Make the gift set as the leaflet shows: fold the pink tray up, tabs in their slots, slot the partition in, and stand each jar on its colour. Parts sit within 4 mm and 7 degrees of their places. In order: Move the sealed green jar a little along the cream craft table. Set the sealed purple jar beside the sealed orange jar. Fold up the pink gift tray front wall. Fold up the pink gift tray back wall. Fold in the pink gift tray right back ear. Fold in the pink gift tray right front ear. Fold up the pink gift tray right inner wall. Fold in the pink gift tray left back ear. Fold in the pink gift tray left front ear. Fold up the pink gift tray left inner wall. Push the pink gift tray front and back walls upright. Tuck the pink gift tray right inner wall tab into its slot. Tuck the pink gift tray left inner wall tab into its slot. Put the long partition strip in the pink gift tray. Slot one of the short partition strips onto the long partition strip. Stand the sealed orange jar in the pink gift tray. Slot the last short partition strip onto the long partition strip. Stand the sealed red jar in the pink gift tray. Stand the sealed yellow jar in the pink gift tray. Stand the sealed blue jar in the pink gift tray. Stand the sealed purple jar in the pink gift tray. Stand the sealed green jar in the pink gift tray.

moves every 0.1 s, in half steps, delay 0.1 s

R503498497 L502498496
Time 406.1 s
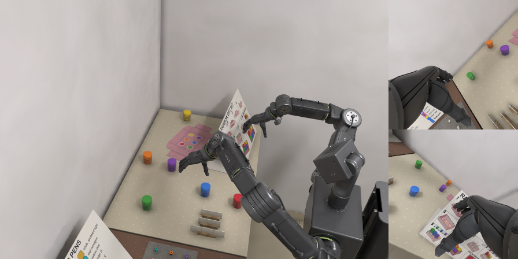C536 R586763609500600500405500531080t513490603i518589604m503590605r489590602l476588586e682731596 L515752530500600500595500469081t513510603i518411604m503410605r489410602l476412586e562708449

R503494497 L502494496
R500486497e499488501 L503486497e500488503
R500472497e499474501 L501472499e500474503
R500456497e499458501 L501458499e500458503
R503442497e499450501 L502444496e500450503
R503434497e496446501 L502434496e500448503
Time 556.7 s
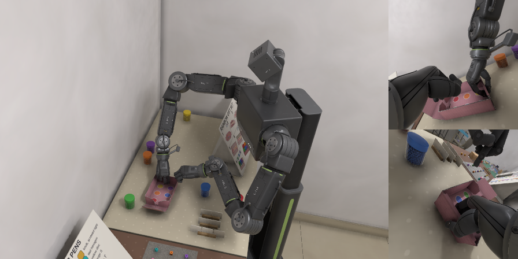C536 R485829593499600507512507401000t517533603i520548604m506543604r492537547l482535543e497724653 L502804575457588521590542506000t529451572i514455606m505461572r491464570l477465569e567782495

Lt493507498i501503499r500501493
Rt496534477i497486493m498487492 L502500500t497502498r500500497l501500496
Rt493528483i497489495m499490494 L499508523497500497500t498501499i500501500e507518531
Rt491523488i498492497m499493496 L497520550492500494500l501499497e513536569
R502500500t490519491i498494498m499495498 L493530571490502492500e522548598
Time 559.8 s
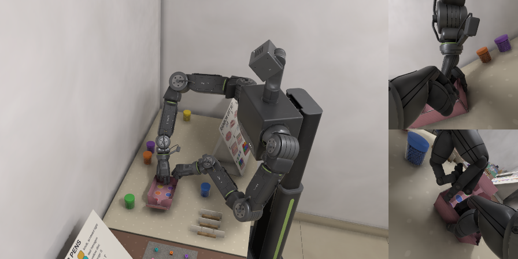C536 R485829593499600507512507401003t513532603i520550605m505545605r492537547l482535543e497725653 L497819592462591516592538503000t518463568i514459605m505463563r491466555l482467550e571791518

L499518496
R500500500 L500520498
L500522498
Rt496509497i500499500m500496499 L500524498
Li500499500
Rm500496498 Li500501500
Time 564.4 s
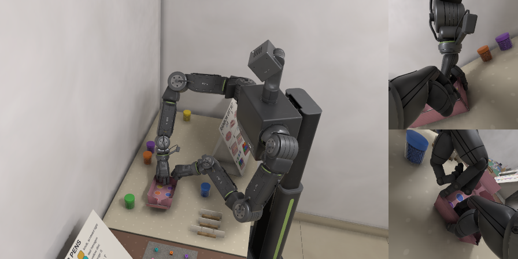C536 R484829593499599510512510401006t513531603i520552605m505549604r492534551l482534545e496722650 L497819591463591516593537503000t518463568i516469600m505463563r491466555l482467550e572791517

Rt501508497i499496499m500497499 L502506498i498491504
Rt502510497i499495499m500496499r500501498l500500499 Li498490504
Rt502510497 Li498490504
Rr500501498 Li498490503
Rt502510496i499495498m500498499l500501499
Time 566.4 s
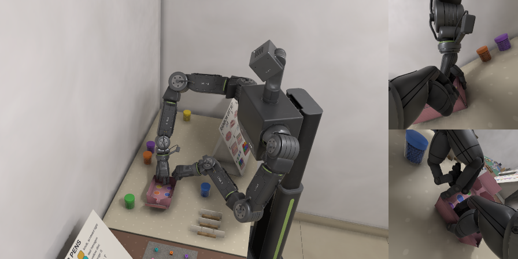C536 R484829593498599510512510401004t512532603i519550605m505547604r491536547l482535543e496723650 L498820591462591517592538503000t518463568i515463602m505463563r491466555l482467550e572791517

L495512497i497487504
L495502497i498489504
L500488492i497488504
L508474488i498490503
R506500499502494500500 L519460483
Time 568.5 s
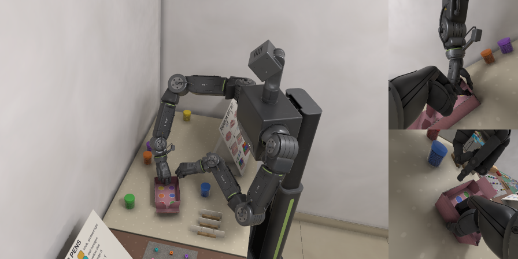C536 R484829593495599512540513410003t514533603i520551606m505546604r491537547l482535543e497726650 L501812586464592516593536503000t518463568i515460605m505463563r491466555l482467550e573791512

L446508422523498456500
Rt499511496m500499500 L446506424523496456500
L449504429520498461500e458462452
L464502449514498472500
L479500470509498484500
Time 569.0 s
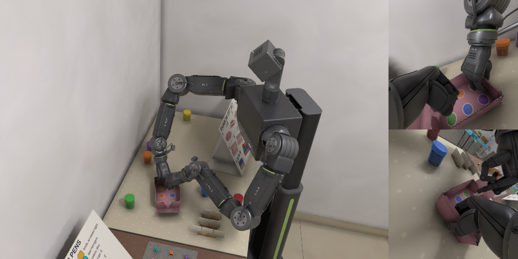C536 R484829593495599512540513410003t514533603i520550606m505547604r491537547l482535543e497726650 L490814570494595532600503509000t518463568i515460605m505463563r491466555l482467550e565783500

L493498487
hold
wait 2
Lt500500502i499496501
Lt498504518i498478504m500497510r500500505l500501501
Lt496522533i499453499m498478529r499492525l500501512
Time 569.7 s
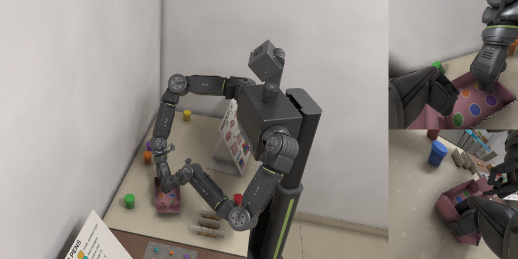C536 R484829593495599512540513410003t514533603i520550606m505547604r491537547l482535543e497726650 L488814567498594534599498510000t518463568i514459605m505463563r491466555l482467550e564782499

Lt496547530i502441488m498445532r498460541l496482534
Lt495562505i505451481m499433516r498436530l492448533
Lt498546492i504474485m500451500r499437508l492429506
Lt498526486i503489491m501478494l494446487
Lt501511491i501496497m500491496r500484493l499475483
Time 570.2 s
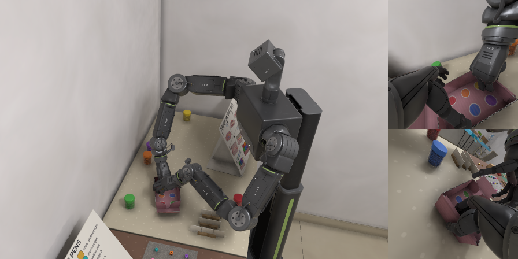C536 R484829593495599512540513410003t514533603i520550606m505547604r491537547l482535543e497726650 L488814567498594534599498510081t512520598i517394593m503399595r489409596l474421588e564782499

Lr500491495l501492492
Rt500519491i498489495m499495498r500499500l500499501 L500504500
Rt502527485i497484493m499491496 L500514500
Rt502528485 L500526500500498500500
Ri497484493 L500534500
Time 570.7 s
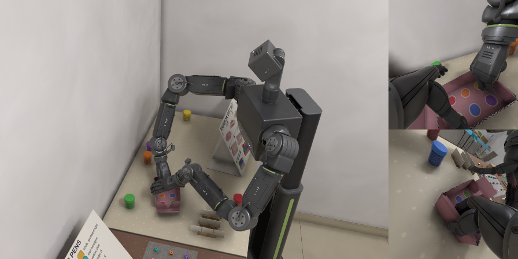C536 R484829593495599512540514410001t514534603i520550605m505546604r491536547l481535543e497726650 L488815567498594534599498510081t513531589i518390590m503390591r489390588l474395571e564782499

Rl501501500 L502538500
Rt502528484 L502540500
Rt500515493i498492497m500496498 L502534500t500495505i500506505m500505505r500505505l502505506
R502500502t500499500i500499500m500499500l500499500 Lt500490509i500512509m500511509r500511509l502510510
Ri500501500m500501500e504508509 Lt500489508i500513509m500512509r500512509l502510509
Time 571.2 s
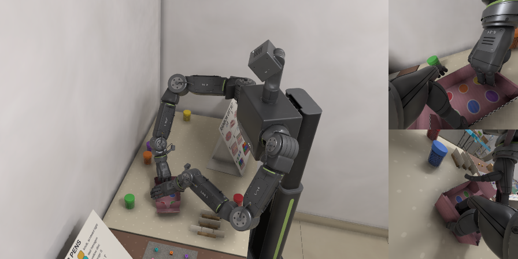C536 R484829593495599512540514410001t514534603i520550605m505546604r491536547l482535543e497726650 L488823567498594534599498511081t513531590i518391591m503391592r489390589l475397572e566784501

Rt500499500i500502500m500502500 Lt500494505i500504503m500502501r500506504l500501500
R500498502t500499500i500502500m500503500 Lt499498500i500498498m500498497l500500501
Rt500498500i500503500m500503500e501512506 Lt498501498
R500492500t499491500i500507500m500507501r500500503l501499502 Lt499496501i500503501m500502501l500499499
R502484500i500507500m500507501r500499503l501499504e503498512
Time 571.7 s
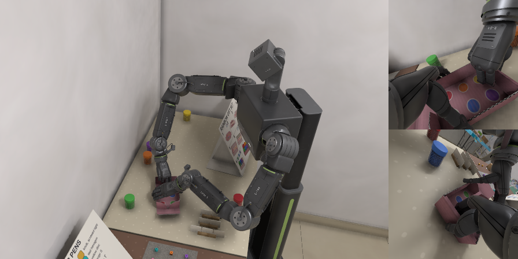C536 R484829593495599513540514410009t514530604i520554605m505549604r491536547l481534543e497728651 L488824567498594534599498511081t513525594i518398596m503397596r489400596l476401577e566784501

R502480500494504499500t499494501i500506500r501498504e508502525
R502484502485512497500i500503500r500499504e516520544 Ll499498499
R502492502474520494500i500499500m500501500r500500503l500500501 Ll499498498
R501498504470524492500r500501503l500500501 Lm500501500
R501500504465526491500i500498500r500500502l500500501 L502500500t498497502i500504503m500503502r500501501
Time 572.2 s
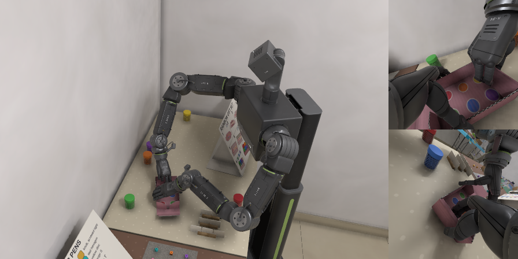C536 R485826592498600504534504406023t513522605i520561605m505557605r491534553l482533547e501731660 L488824567498594534599498511081t514522596i518401598m503400598r489400596l475399574e566785501

R501500504465526491500m501500500l500500501 Lt499496503r500502501l500499499
R501500504467526491500i500499500l500500501 Lt499495503i500505503m500503502l500498498
R501500504468526493500r500499501l500500501 Lt499493503i499507503m500503501r500502501
R501500504474522494500 Lt499492503i499507503m500504501
R503500503483514496500i500499500r500500501l501500501 Lt499492503i499507503
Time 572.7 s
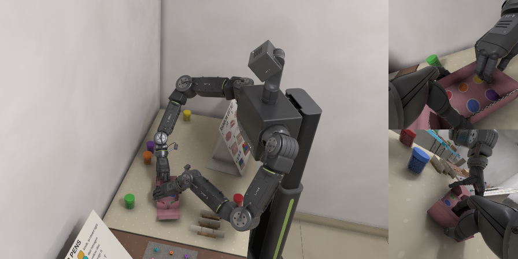C536 R485826592502598482517482403023t513523605i520559605m506557605r492534555l482533549e508740670 L488824567498594534599499511081t513519598i518403600m503403601r489401597l475397572e566785501

R502500502491508498500i500498500m499499500 Lt500492503m500503501r500501501
Lt500491504i500508503m500504502
Lt500490504i500509503m500505502r500502501
Lt499489504i500510503m500506502r500503501
Rm500498499 Lt499487504
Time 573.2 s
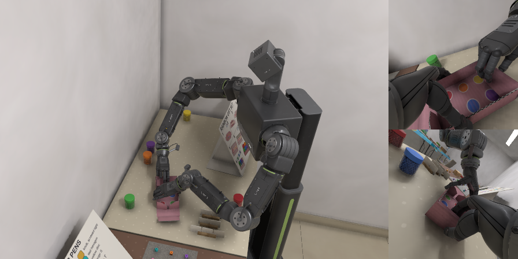C536 R485826593503597474510474404022t513523605i520557606m505557606r492534555l482533549e511744673 L488824567498594534599499511081t513517600i518406601m503406602r490404598l475396572e566785501

Lt500485504i499510503
L502498500500500500500m500506502
Lt500484505i499511504m500507502
Lt500483505m500508502r500502501
Lt500482505i499513504
Rt500502500i500498500m500499500 L502500500t500483505i500511504r500502501
Rt500506500i500494500m501500500 L502502500t500493503i500504502m500503501r500501500
Rm501500500 Lt500501500i500499500m500499500r500499500
R502498500t500506500i500500499m500501500 Lt498501499i500499499m500498499r500498499l500499499
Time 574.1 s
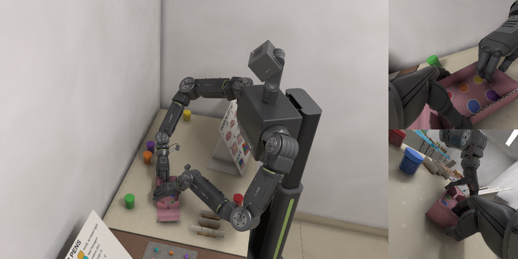C536 R485826593503597474510474404019t513525605i520556606m505557605r492534555l482533549e511744673 L488823567497594534599499511081t513517600i518406601m503406602r489405599l475396572e566785501

Rt500505500m499500500 L502502502t502501499i500499499r500497498l499498498
Rt500503499i499495499m499498500 Lt501501498i500498498m500498498r500497498
Rt501510496i499490498m500494498r500500498l500500499 Lt502503498m500497498r500497498
Rt502517493i498486497m500491497l500500498 L504500499t499502498i500498498
Rt502519492m500492497r500500497 Lt498502498m500499499l500501501
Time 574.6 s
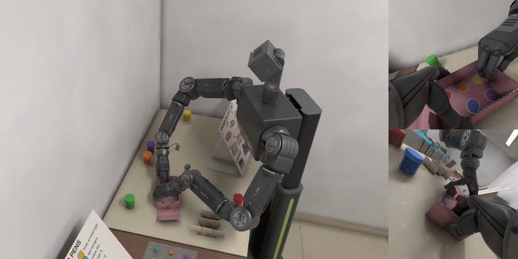C536 R485826593503597474510474404011t513530604i520552605m505555605r492534555l482533549e511744673 L488824568498594534599499511081t514520597i518402599m503403600r489401596l474395570e566785501

Rm500494498l501500498 Lt497501499l501502502
Ri499491497r500500498l501500498 Lt498501499l501502503
Rr500500498 Li500501501l501502502
Rt501515494m499495498r500500498l500500498 Ll501502502
Ri498490497r500500498 Lt500501500l501503503
Rr500500498l500500498 Lt501500500
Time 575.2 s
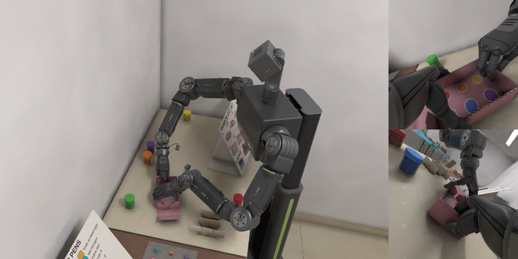C536 R485826593503597474510474404002t513535603i520549605m505550603r492534551l482533545e511744673 L488824567498594534599499511081t512520597i518401598m503402599r489400596l476400575e567785501

Lt501500500
Ri498489496m500494498r500501498l500501499 Ll500502501
R504498499 Ll500502502
Lt501499501
hold
Rt502516493i499490496m500494497r500501499l500501499 Lt501498501l501501501
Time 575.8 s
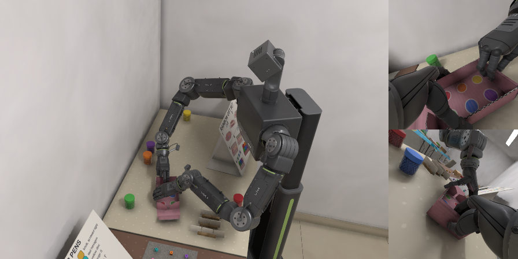C536 R485826593503597474510474404001t513534603i519548605m505549604r492535548l482534544e511744673 L488824567498594534599499511081t513520597i518401598m503402599r489400596l476401577e567785501

hold
Lt501497501
Ll500501501
R504500499t501514494i498491496m499495497 Lt501497501
R504510499t501513495i498492497m499496498
R502516500t501511496i498493497 Lt500497501
R502520500 Lt500497502
R502524500t500510497i499493498 Lt500497502
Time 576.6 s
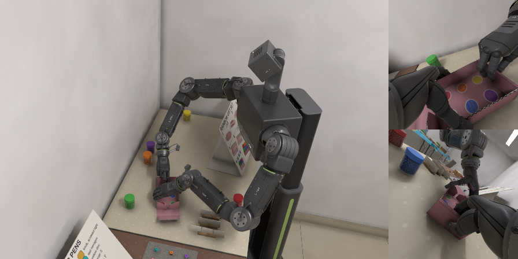C536 R485827593502597474510474404002t513534603i520548605m504549603r492536547l482535543e511745673 L488824567497594534599499511081t514518598i518402598m503402599r489400596l476401577e567785501

R502530500m500497499 Lt500497501
R502530498t501511496m500498499
R502528500r500500499 L498500498
Rt501510496
R502528500i499493497 Li499500500
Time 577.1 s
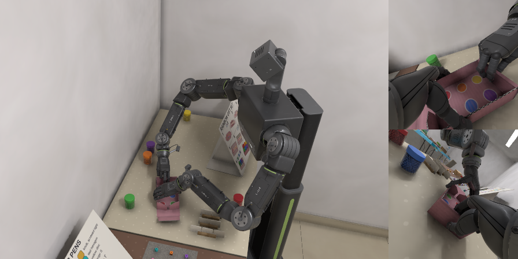C536 R485828593501596474511474404002t513534603i520548606m505549603r492536548l482535543e512746673 L489824568497594534599499511081t514516598i518401598m503402599r489400596l476401577e566785501

hold
Lt501498501
hold
Lt501498501
Rt501508497i498495498 Lt500497500
R502522500t500503499i499498499m500499500
R502516500t500499500i501500500m500501500r500500501 Ll500502500
R502508500t500499500i501501500r500500501 Li501501500
R502502500t500498500i500502500m500502500r500500501 Ll500502501
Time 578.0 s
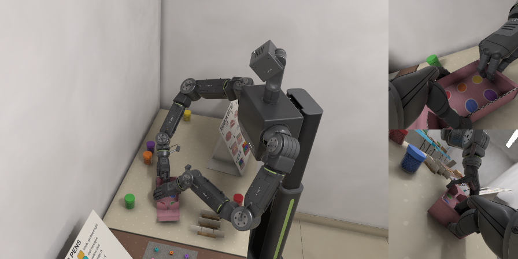C536 R485828593501596474511474404004t513533603i520549605m505550604r492537547l482535543e512746673 L489824567497594534599499511081t514515598i517401598m503402599r489400596l476401577e566785501

R502496500t500498500i500502500m500503500r500499500 Ll500502501
R502488500t500495500i500505500m500505500 Ll500502502
R505488495503500497500t500488501i500510500m500511501r500499502l500499501 Lt498504497i500493496m500492495r500494495l499497497
R505488493508500500500t500482501i499515500m500516501r500498505l500498504 Lt498506494i500488491m500488492r500491493l498493493
R506494490513500501500t500479501i499517500m500519501r500499504l500499503 Lt499506494i500489492r500491493l497493492
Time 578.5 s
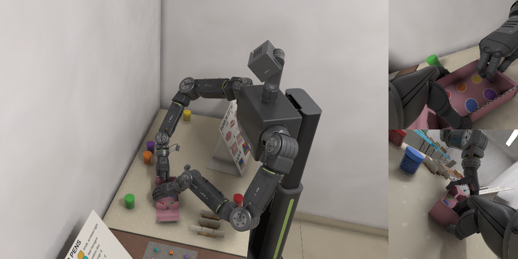C536 R485827592503597475510475404021t513524604i521558605m505559604r492536549l482535543e511743673 L488824567498594534599499511081t513516597i518398596m503397597r489397593l476401576e566785501

R504496489516500500500t500482500i499515500m501515501r500500503l500500504 Lt503512493i500494495l499495496
R504498489516500500500t500489500i500509500m501508501r500500502l501499503 Lt507515493m500498498r500497498
R502498489517500502500m500502500l501499503 L502498500t508512494l501501501
R504498489515500503500m500499500r500500502 L504470499t508507495l500499500
R504498489515500503500l500500501 L503434497500502500500
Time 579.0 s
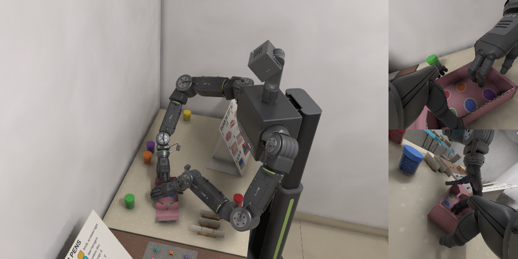C536 R485826591502599485510485402059t513504604i520575605m505576606r492535554l482533549e506738669 L488824567498594534599499511081t510528591i518390589m503389591r489389588l474395570e566785501

R504498489516500500500r500500501l500500501 L503408493500508500500l500499499
R504498491516500500500r500499501 L504404489498518502500t500501499
R504498489516500500500 L502422483497528505500
R504498489515500503500 L503446479493538506500
R504498489517500502500 L503466479493544506500
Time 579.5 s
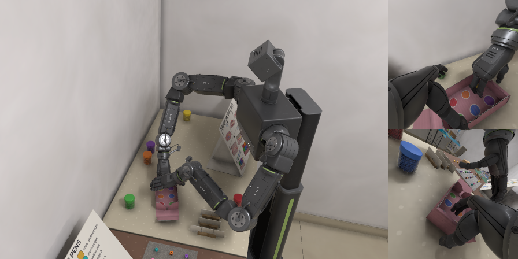C536 R486826589501600496510496401059t513503604i520575605m505575605r492534555l482533550e501731661 L488808566499594533600500503081t513531589i518390589m503389591r489389588l474394569e563781496

R504498491517500502500 L503478479494546508500
R504498491517500502500 L501484479494546508500e484456454
R504498491515500501500 L501488479494546508500
R502506491513500501500 L501488479494546508500
R503514493 L503490479494546508500
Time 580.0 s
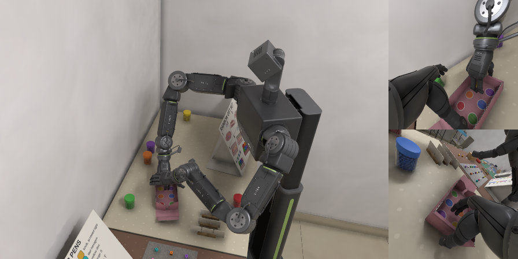C536 R486826587499600508510508401059t513503604i520575605m505575605r492534556l482533550e496722649 L489803561505596527594505467081t513531589i518390589m503389591r489389588l474394569e559770485

R503520495 L503492477494546508500
R502520498 L503492477494546508500
R502518500 L503492475496546509500
R502516500 L504494472496546509500
R502516502m500501500 L504496470498546511500
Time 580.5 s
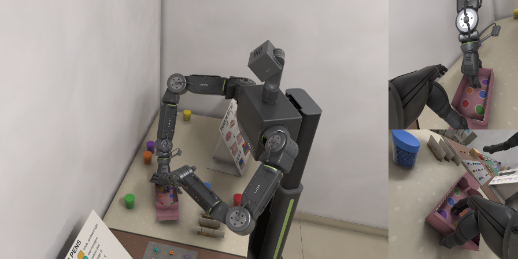C536 R486829586499599510510510401058t513503604i520574605m505574605r492534556l482533550e496724647 L489801556507598520577508437081t513531589i518390589m503389591r489389588l474394569e557763479

L503498467498546511500
Ri500502500m500503501 L503502460501546512500
L504504456501546512500
Ri500503500m500504501 L504508446505544515500
L506512437510542516500
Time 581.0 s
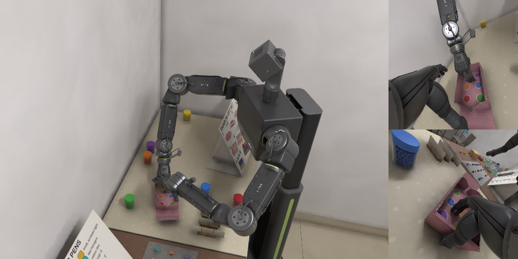C536 R486829586499600509510509401057t513503604i520574605m505573605r492534556l482533550e496725648 L490801549505598517554512417081t513531589i518390589m503389591r489389588l474394569e558760476

Rm500505501 L507518431514542517500
Ri500504500 L508520426514542517500
Rm500506501 L507520429514540517500
L507520431514538517500
L505514450511528514500
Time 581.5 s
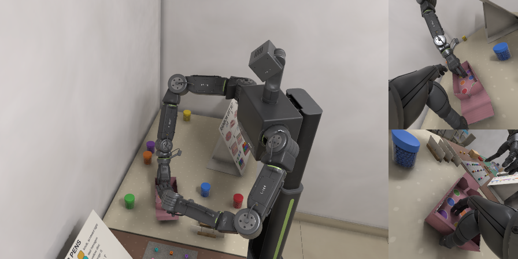C536 R486829586499600508510509401057t513503604i520574605m505573605r492534556l482533550e496725648 L492805535499597525524525406081t513531589i518390589m503389591r489389588l474395569e563761474

Ri499505501m500507502 L503508469506518509500
hold
L499500496500504500500
Rm500507501
Ri500506499m500508501
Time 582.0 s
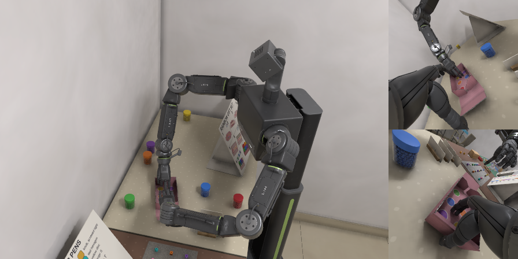C536 R486829586499600508510508401058t513503604i520574606m505574606r492534556l482533550e496725648 L492806528496595531509531405081t513531589i518390589m503389591r489389588l474395569e563762474

hold
Rm500508500
hold
Ri500506499m500509501
L500502500
R502514502i500506499
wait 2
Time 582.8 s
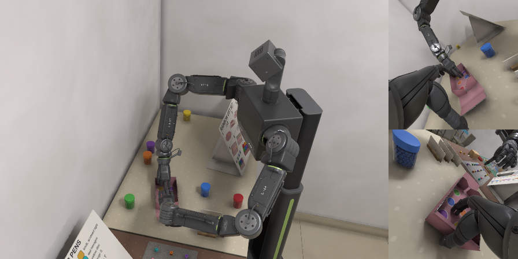C536 R486829586499600508510508401059t513503604i520575605m505575605r492534556l482533550e496725648 L492807528497595531509531405081t513531589i518390589m503389591r489389588l474395569e563762474

hold
Rm500509501 Li500501501
Ri500503500 Lt500497503i500505505m501502502r500505503l500500501
Ri500502500m500510501 Lt503491509i501510509m501508507r500531510l500509510
Lt502485512i502516512m502515511r501565496l505545519
Ri500501500 Lt501483511i502517511m501517511r502567471l508568498
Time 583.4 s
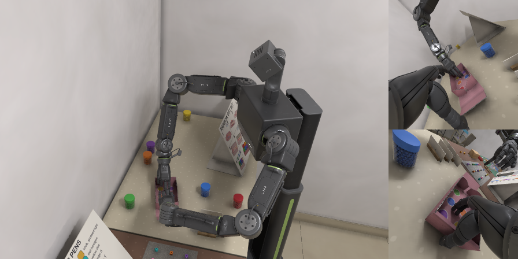C536 R486829586499600509510509401060t513503604i520578605m505575605r492534556l482533550e496725648 L492807528497595531509531405081t513528592i518394594m504392593r489399593l474397572e563762474

Lm501514508r502543462l506558471
Ri500500501m501510502 Lt498493503l504528463
Ll501505478
Ri500499501
L498502500t500495501i500504500m500505500r500500496
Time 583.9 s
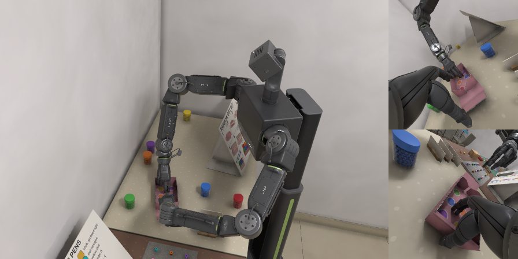C536 R486829586499600508510509401060t513503604i520577606m505575605r492534556l482533550e496725648 L492807528497595531509531405081t513511603i520412605m505410605r492466559l482468553e563762474

Ri500499500m500511501 L498508502504500501500t500490501i500510500m500510500
L497514503506500501500t500489501i500510500m500512500
Ri500498500 L497518505508500500500t500487500i500507499m500512500
Rm500512501 L497520505506498501500t500488500i500508499m500512500
L497522505506498501500t500488500i500511500m500512500
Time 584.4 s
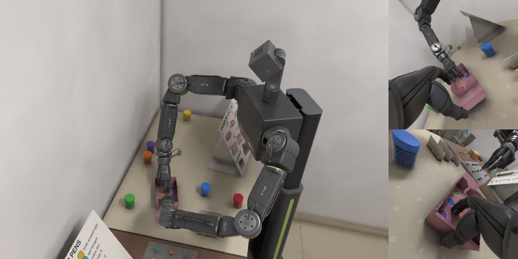C536 R486829586499600508510508401060t513503604i520577606m505574605r492534556l482533550e496725648 L492808529497594534509534406062t513498605i520424606m505423605r492466556l482467550e563763475

Ri499497500 L498522502t500493500i500512500m500511500
L498522502504500501500t500495500i500505500m500505500
Rm500513501 L498522500t500497500i500504500m500503500
Ri500496500 L500522500t500497500
R502514502504500499500 L500522500t500499500m500502500
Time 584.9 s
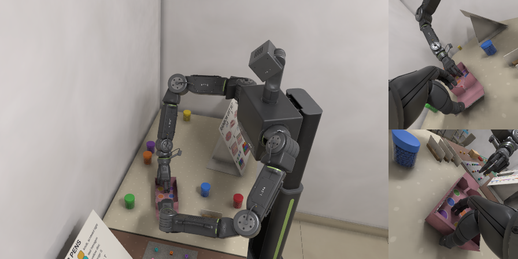C536 R486829586499600508510509401059t513503604i520577605m505574605r492534556l482533550e496725648 L491813530496593537509537408038t513486604i520436605m505436605r492466556l482467550e562766478

Rm500514501 L500522502t500492499i500505499m500505499r500500499l500500499
L500522500t500499500i500501500m500501500r500499500l501500500
L500522500i500499500m500499500r500499500
L500522500t500502500r500500501
Rm500515501 L500522500
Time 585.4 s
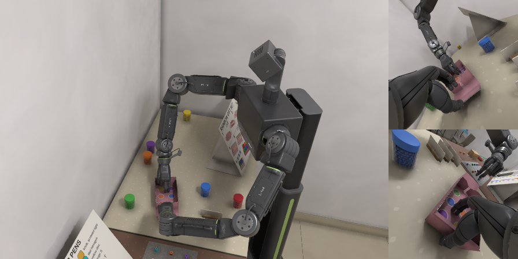C536 R486829586498600508510508401058t513503604i520575605m505574605r492534556l482533550e496725648 L491818530496593537509537408031t513483604i520439605m505439605r492466555l483467550e562768480

L500528502
L501546504
Rm500516500 L500554510e485514524
L499542521
Ri500499500 L497520531
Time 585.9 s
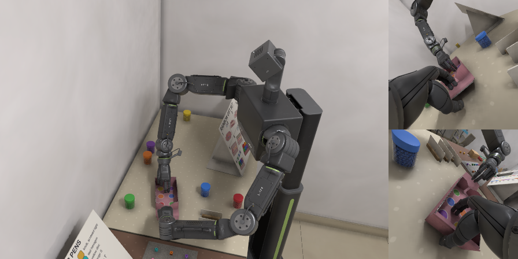C536 R486829586498600508510508401058t513503604i520575605m505574605r492534556l482533550e496725648 L491826531496593537509538408033t513483604i520438605m505438605r492466556l483467550e560770484

L496496536
R502514502m500516501 L497480533
L497468525
L499460521
L498458519
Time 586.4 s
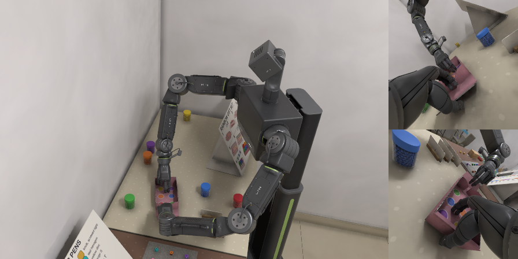C536 R486829586499600508510508401059t513503604i520575605m505575605r492534556l482533550e496725648 L490825537496593537510537408033t513484604i520438605m505438605r492466556l483467550e560770484

L499458523
L499458531
Ri500499501 L497456542
L495456552
Rm501516501 L495460559
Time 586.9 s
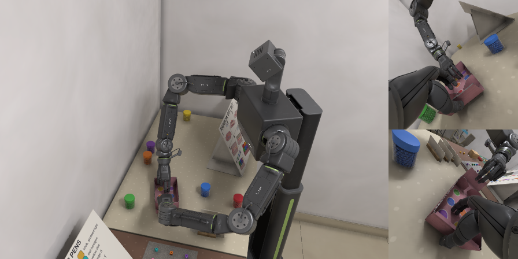C536 R486829586499600508510508401059t513503604i520575605m505575605r492534556l482533550e496725648 L490816543496593537510537408034t513484604i520438605m505438605r492466556l483467550e559769483

L494468565
Ri500499500 L493478569e474500520
L494490573e472502529
L494500565e476504528
L498502544
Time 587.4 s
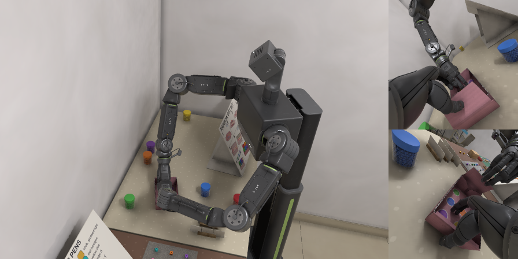C536 R486829586499600508510508401059t513503604i520575606m506576605r492534556l482533550e496725648 L488810556496593537510537408034t513484604i520438605m505438605r492466556l483467550e555769486

Rm500515501 L500498508500500500500
L503484467498500500500
L506476435494500499500t500499501
Rm500514501 L508474416492500500500
L508482410489500498500t500499500
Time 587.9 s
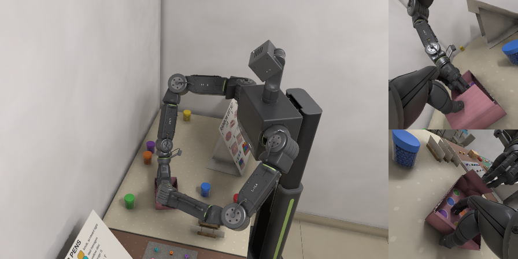C536 R486829586498600508510508401059t513503604i520575606m505576605r492534556l482533550e496725648 L488808555496594535510535407033t513484605i520438605m505438605r492466556l483467550e555766484

Ri499499499 L508492408489500498500
L508502408487500497500
L508506410487500499500
Ri500501500 L507506423487500499500
L505504448
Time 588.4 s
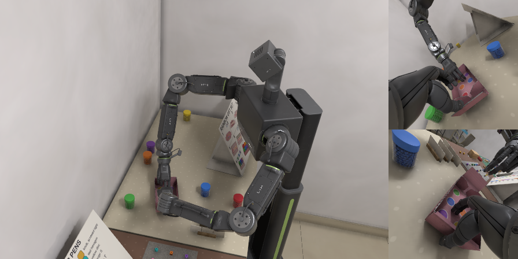C536 R486829586498600508510508401059t513503604i519574605m505576605r492534556l482533550e496725648 L490807538497596528510528404032t513483604i520438605m505438605r492466556l483467550e559763477

Rm500514501 L502502473
hold
hold
hold
Rm500513501 L504508474496500499500e502490491
